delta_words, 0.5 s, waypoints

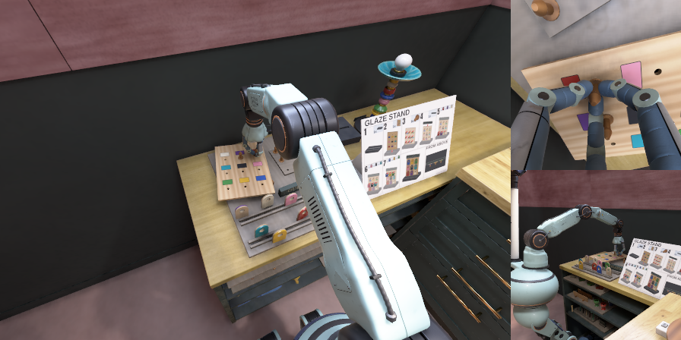R 1 633 657, 3 100 3, -57 4 -82, 7, tips 0 -13 147, 10 6 147, -8 5 147. Base. Camera 697, 0 75 66, 100 0 0

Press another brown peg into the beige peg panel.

R right 1 down 5 near 1 close 7t500504498i494497497m506496497 B500500500
